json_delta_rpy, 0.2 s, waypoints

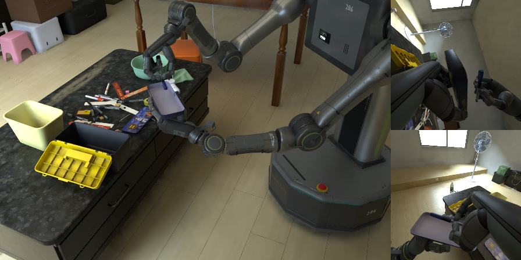R 782 -73 371, 3 46 -89, 100 -7 0, 0, tips 21 44 128, 23 65 130, 8 54 74, -12 51 67, -26 49 61. L 784 -58 308, 0 -88 47, -100 0 0, 52, tips 17 -9 148, 17 -102 149, 8 -54 74, -12 -51 67, -26 -50 60. Camera 1029 1007 978, -25 -76 -60, -94 34 -3

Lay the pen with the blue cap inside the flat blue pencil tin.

{"right": {"position": {"x": 6.8, "y": 18.8, "z": -30.0}, "rotation": {"roll": 0.3, "pitch": -0.3, "yaw": 2.3}, "thumb": {"thumb_x": 0.5, "thumb_y": 8.2, "thumb_z": -4.1}, "index": {"index_x": 1.2, "index_y": -8.8, "index_z": -4.9}, "middle": {"middle_x": 0.0, "middle_y": -0.8, "middle_z": 0.6}, "ring": {"ring_x": -0.3, "ring_y": -0.6, "ring_z": 0.1}, "little": {"little_x": 1.4, "little_y": -1.8, "little_z": 1.3}}, "left": {"position": {"x": 0.0, "y": -0.3, "z": -0.1}, "grip": 0.32, "thumb": {"thumb_x": 2.0, "thumb_y": -31.7, "thumb_z": -3.9}, "index": {"index_x": 3.1, "index_y": 33.5, "index_z": -4.9}, "middle": {"middle_x": 0.7, "middle_y": 1.7, "middle_z": 1.3}, "ring": {"ring_x": -0.2, "ring_y": -0.3, "ring_z": -0.1}, "little": {"little_x": 0.5, "little_y": 0.0, "little_z": -0.1}}}
